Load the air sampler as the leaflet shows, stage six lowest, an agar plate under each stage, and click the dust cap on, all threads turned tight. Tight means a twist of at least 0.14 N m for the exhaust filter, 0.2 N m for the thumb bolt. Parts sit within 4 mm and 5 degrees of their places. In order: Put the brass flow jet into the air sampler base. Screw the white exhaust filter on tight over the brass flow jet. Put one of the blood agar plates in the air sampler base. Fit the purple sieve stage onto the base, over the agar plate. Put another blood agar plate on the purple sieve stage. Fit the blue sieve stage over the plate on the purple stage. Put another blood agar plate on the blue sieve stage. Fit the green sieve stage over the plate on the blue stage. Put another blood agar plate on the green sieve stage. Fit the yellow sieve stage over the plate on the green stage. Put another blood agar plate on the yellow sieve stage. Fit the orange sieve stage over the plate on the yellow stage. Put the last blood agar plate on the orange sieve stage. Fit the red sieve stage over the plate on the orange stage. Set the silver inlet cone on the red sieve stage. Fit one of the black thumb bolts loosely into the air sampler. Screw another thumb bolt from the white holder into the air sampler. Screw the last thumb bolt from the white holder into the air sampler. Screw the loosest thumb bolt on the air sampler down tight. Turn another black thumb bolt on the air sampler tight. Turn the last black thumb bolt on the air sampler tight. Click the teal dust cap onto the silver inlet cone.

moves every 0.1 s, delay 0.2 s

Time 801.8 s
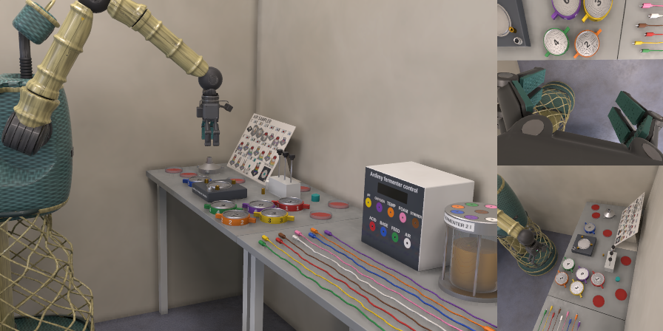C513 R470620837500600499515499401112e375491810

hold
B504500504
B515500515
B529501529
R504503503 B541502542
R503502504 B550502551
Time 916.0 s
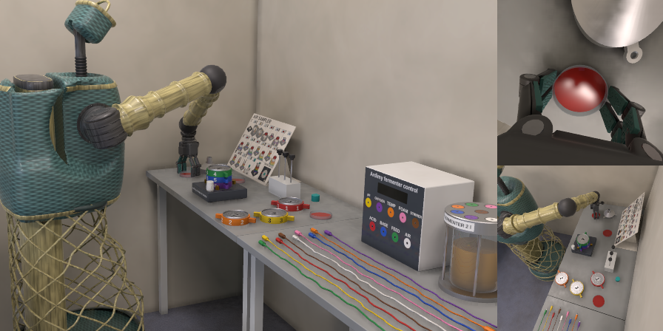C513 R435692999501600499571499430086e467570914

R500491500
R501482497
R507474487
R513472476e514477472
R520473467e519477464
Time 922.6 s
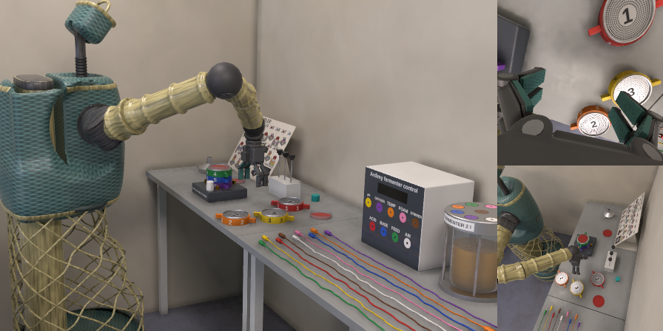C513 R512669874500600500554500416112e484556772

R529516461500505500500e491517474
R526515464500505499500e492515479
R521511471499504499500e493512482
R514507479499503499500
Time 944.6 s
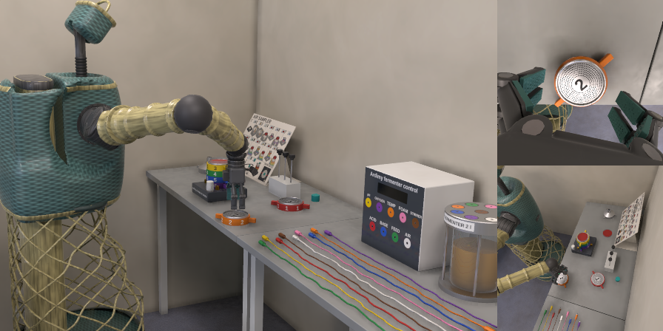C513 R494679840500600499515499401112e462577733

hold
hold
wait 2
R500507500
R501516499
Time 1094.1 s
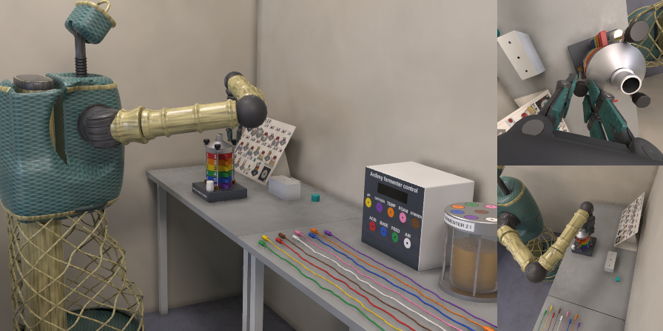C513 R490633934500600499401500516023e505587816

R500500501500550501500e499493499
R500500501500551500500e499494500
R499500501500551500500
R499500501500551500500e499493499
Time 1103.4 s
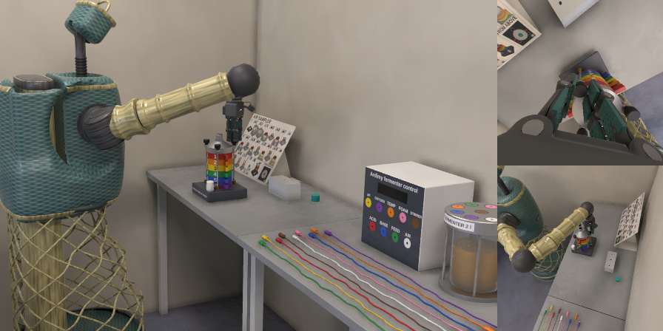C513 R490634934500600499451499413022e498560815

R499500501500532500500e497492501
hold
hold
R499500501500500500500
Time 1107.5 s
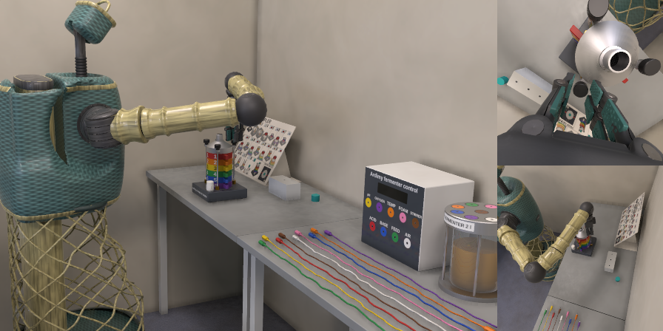C513 R490634934500600499424500565030e505585815

hold
hold
hold
R500500500500503500500
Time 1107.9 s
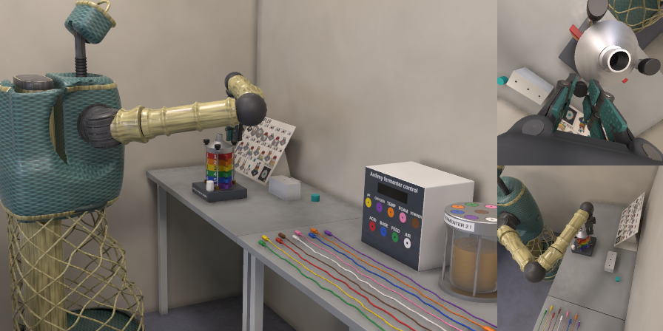C513 R490634934500600499424500565023e505585815

R500500500500520500500e500500500
R500500500500540500500
R500500500500549500500e499494499
R500500500500551500500
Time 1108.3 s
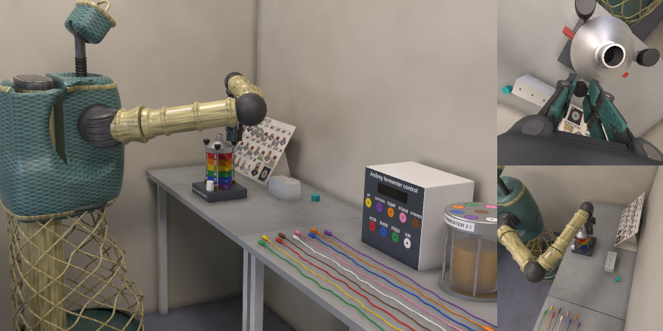C513 R490634934500600499440500580023e505585815

R500500500500551500500e499494499
R500500500500552500500
R500500500500552500500e498492500
R500500500500551500500
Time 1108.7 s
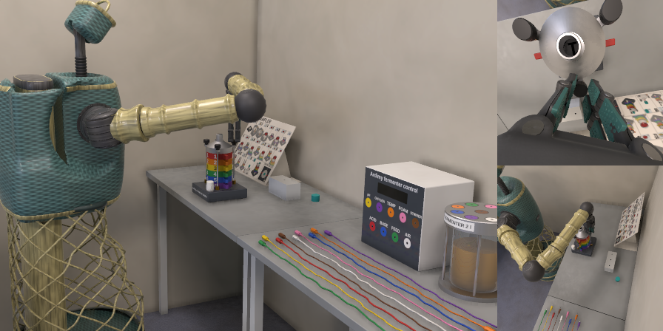C513 R490634934500600499513501599023e505582815

R500500500500551500500e498492500
R500500500500552500500
R500500500500552500500e498491500
R500500500500551500500e499494499
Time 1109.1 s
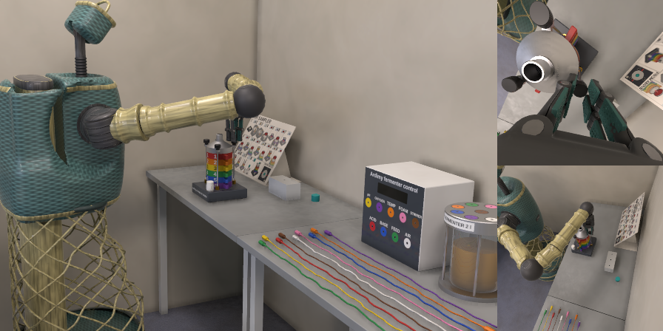C513 R490634934500600499579500561023e504578814

R500500500500551500500
R500500500500552500500e497489500
R500500501500552500500e497490501
R500500501500551500500e497489501
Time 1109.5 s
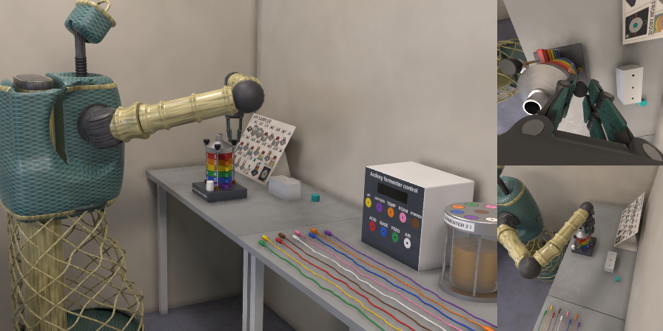C513 R490634934500600499599500487023e503574814

R500500500500551500500e497489500
R500500500500552500500e497490500
R500500500500552501500
R500500500500552501500e497490500
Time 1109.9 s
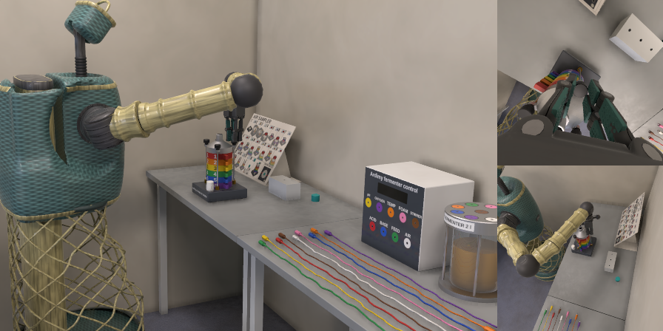C513 R490634934500600499561499421023e501569814

R500500500500551500500
R500500500500551500500e496488500
R500500500500552500500e496489501
R500500500500552500500e496489501
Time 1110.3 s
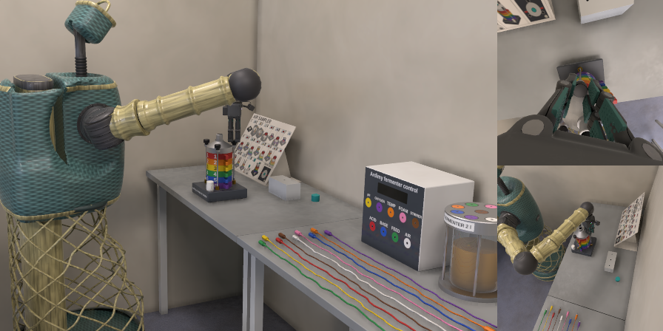C513 R490634934500600499488499401023e500564815

R500500500500551500500
R499500500500549500500e494485502
R499500500500532500500
R499500500500512500500
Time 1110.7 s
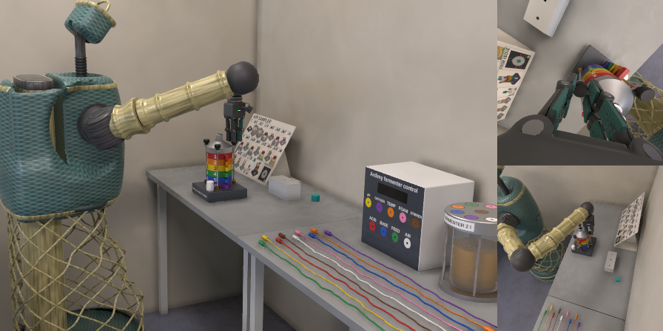C513 R490634934500600499421499438023e498558815

hold
hold
R499500500500499500510
R499500500500499500507
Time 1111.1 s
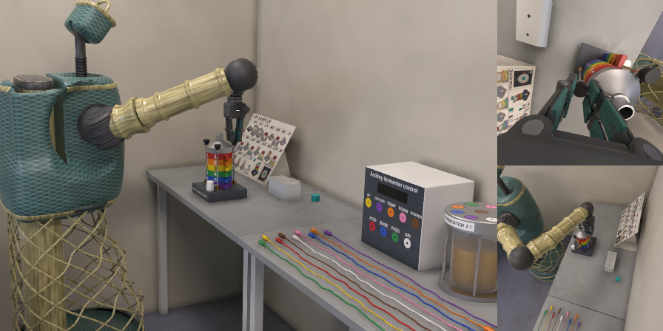C513 R490634934500600499411499455023e497556815

hold
hold
R500500501500498500500
R500499500500480500500e503508500
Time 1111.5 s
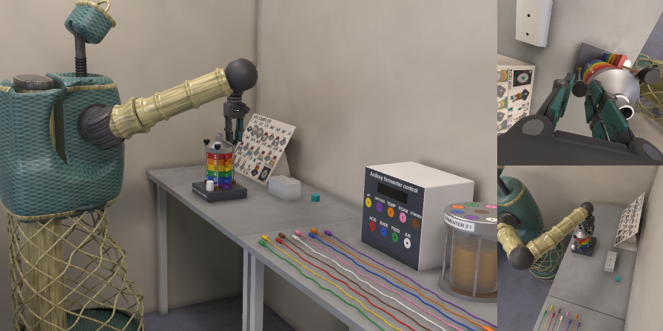C513 R490634934500600499411499455030e497556815

R500498500500460500500e505513499
R500499500500451500500e505514499
R500500500500449499500e505513499
R500500501500448499500e505513499
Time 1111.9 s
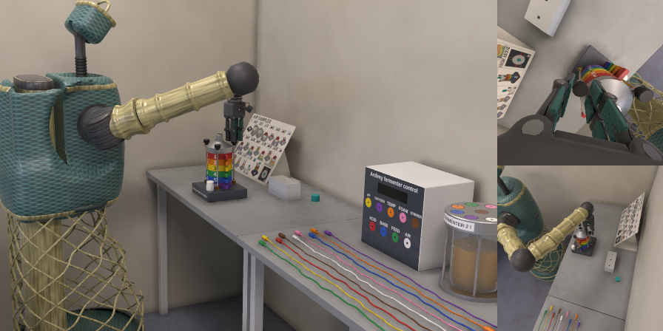C513 R490633934500600499436499423030e498559815

R500500500500448500500e504512500
R500500500500449500500e504513499
R500500500500449500500e504513500
R499499500500448500500e504512500
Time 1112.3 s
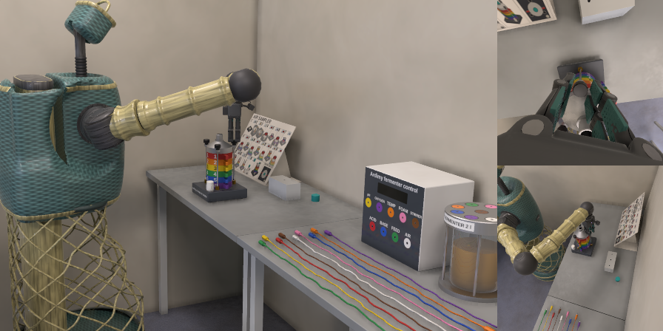C513 R490633934500600499509499400030e500564814

R499500500500448500500e503510500
R500500500500449499500e503510501
R500500500500449499500e503511501
R499500501500449500500e503511501
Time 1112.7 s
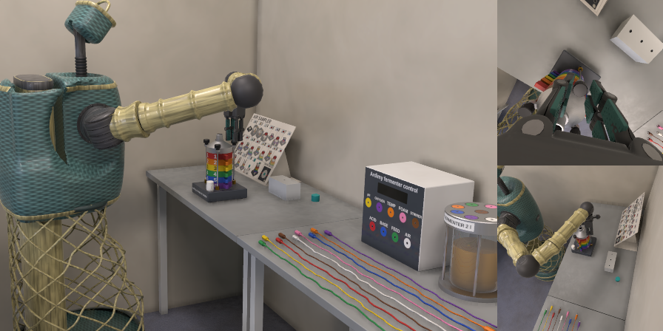C513 R490633934500600499577500436030e501569814

R499500501500448500500e503512501
R500500500500448500500
R500500500500449500500e502509501
R500499500500449499500e502509502
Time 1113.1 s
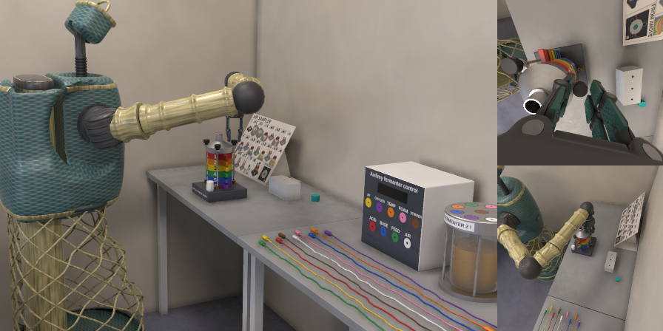C513 R490633934500600499600500509030e503574814

R500500500500448499500e502509502
R499500500500448500500e502509501
R499500500500449500500e502509501
R500500500500449500500e502509501
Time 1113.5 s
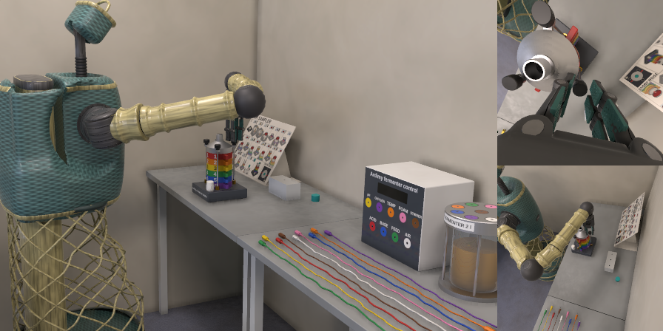C513 R490633934500600499564500577030e504578814

R500500501500449500500e502509501
R500500501500448499500e502509500
R500500500500448499500
R499500500500449500500e501507501
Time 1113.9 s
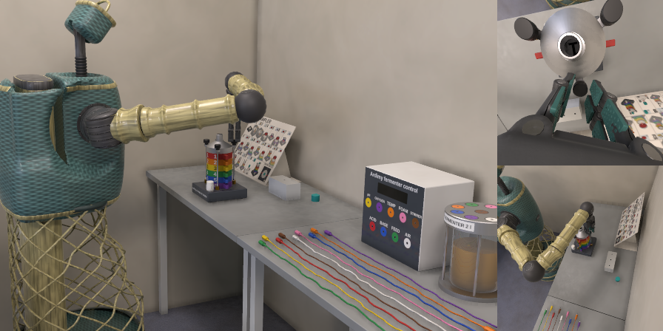C513 R490633934500600499492501600030e505582815

R499500500500451500500e501508502
R500500500500468500500
R500500500
R499501500500498500500
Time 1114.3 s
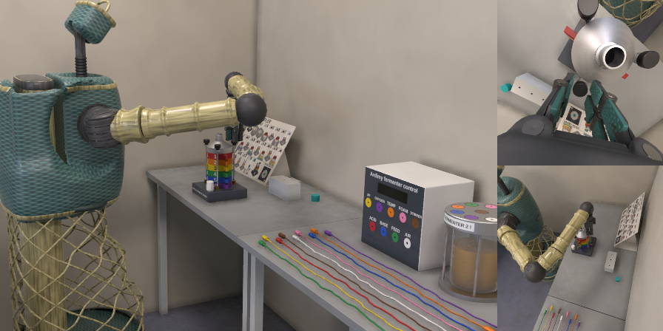C513 R490633934500600499427500568030e505585815

hold
R500500500500500500485
hold
hold
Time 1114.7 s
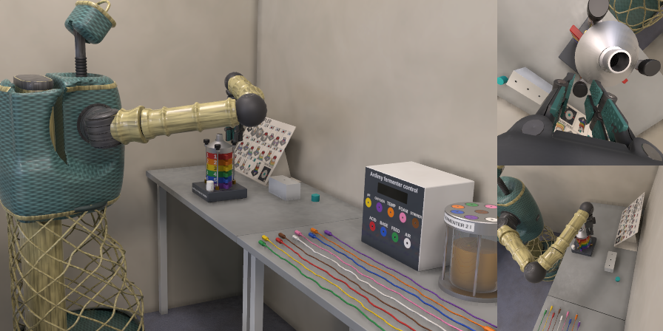C513 R490634934500600499424500565030e505586815

hold
R500500500500510500500e500501501
R500500500500531500500e500499500
R500500500500546500490
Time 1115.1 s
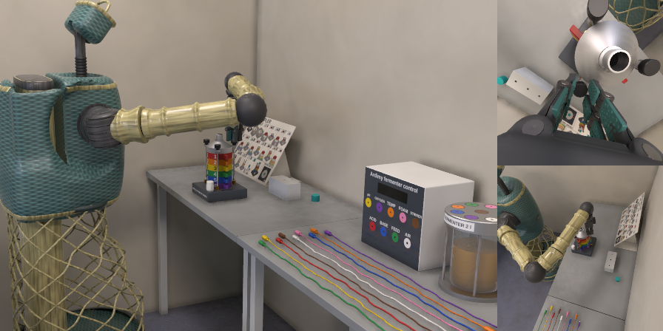C513 R490634934500600499425500566023e505585815

R500500500500551500500e498490500
R500500500500552500500e499495499
R500500500500552500500
R500500500500551500500e498491500
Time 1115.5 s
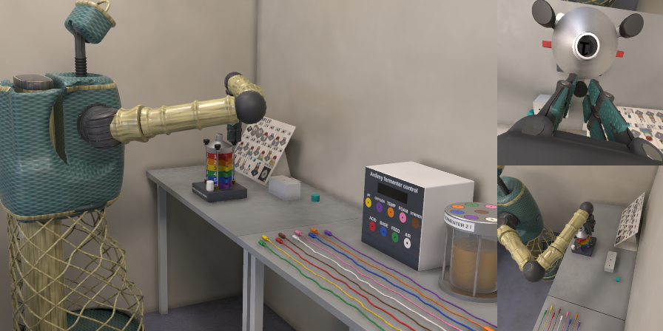C513 R490634934500600499484501599022e505583815

R500500500500551500500e498492501
R500500500500552500500e498491501
R500500500500552500500e498491501
R500500500500551501500e498492499
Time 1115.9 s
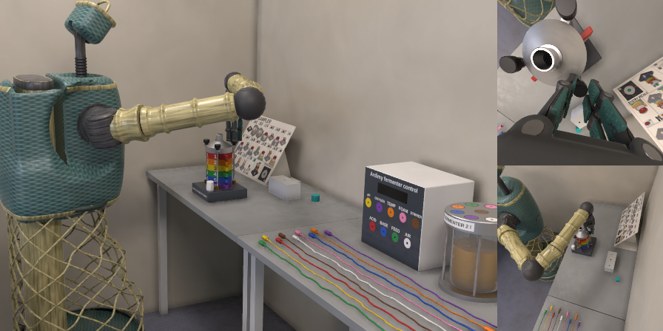C513 R490634934500600499558500582022e504580815

R500500500500551501500e498492499
R500500500500552500500e498491500
R500500500500552500500
R500500500500551500500e497489501
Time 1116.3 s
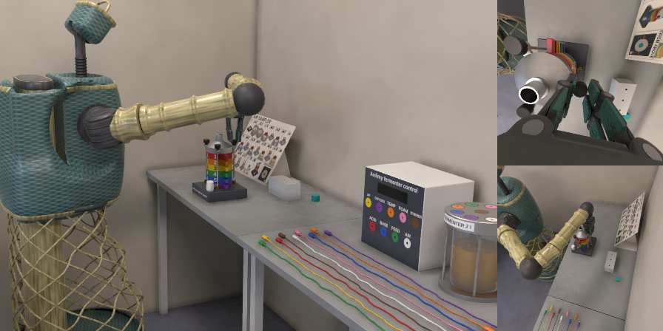C513 R490634934500600499599500517022e503576814

R500500500500551500500e498492500
R500500500500552501500e498492499
R500500500500552501500e497490500
R499500500500551500500e497490499
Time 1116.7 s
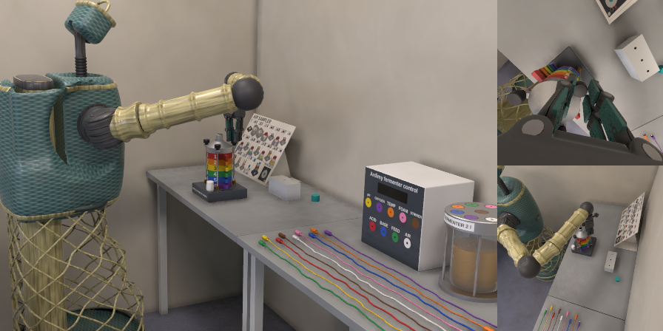C513 R490634934500600499582499442022e502572814

R499500500500551500500
R499500500500552500500e496488500
R499500500500552500500
R499500500500551500500e496488501
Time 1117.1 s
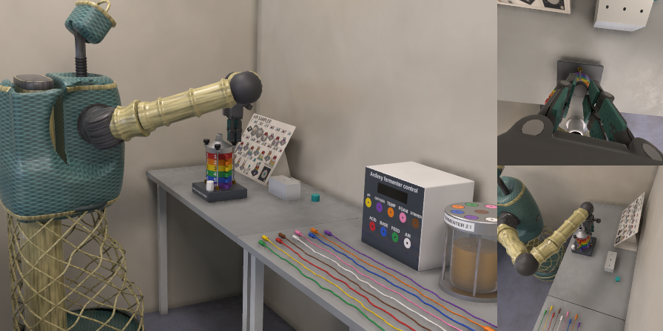C513 R490634934500600499517499401022e500566814

R499500500500551500500e497490501
R499500500500551501500
R499500500500552500500e495487501
R499500500500542500500
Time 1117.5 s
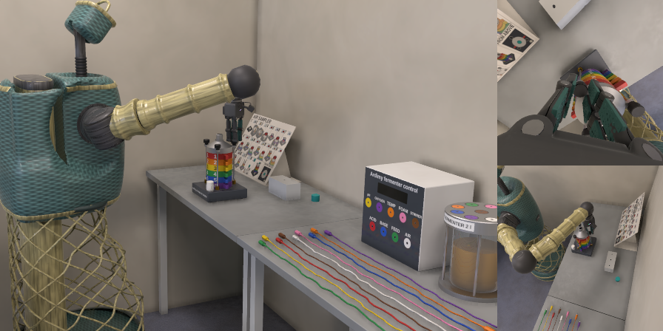C513 R490634934500600499443499418022e499561815

R499500500500521500500
R499500500500506500500
hold
hold
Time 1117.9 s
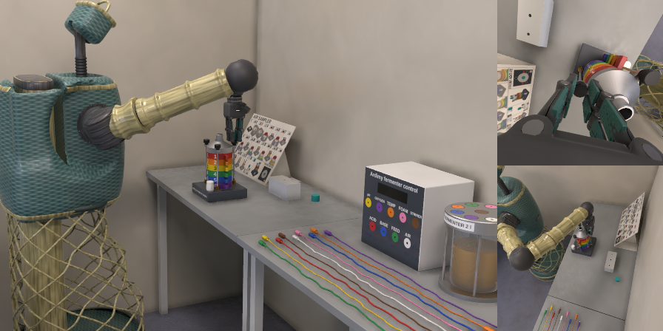C513 R490634934500600499411500454022e497556815

R499500500500500500510
R499500500500500500508
hold
hold
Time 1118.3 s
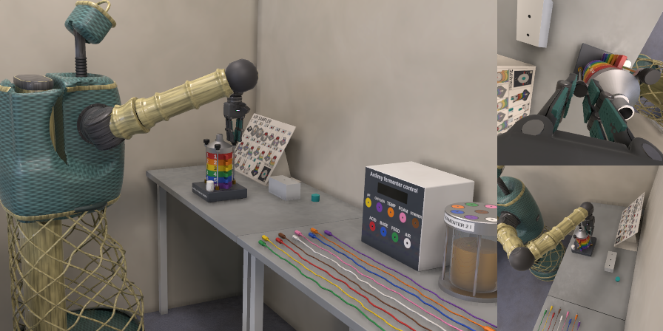C513 R490634934500600499411500455027e497556815

R500499501500489500500e502505500
R500498501500469500500
R500499500500454500500e505513498
R500499500500449500500e506516498
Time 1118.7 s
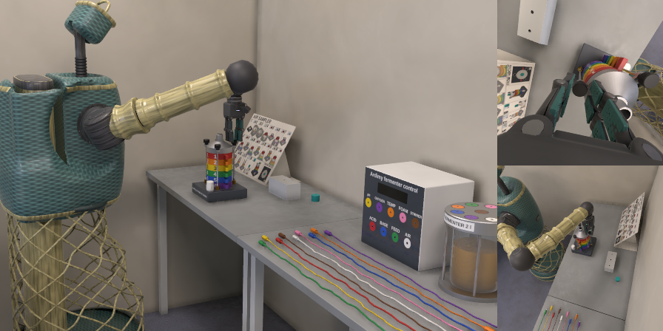C513 R490634934500600499418500443030e497557815

R500500500500449500500e505514499
R500500500500449500500e505514500
R499500500500449500500
R500500500500449500500e503510500
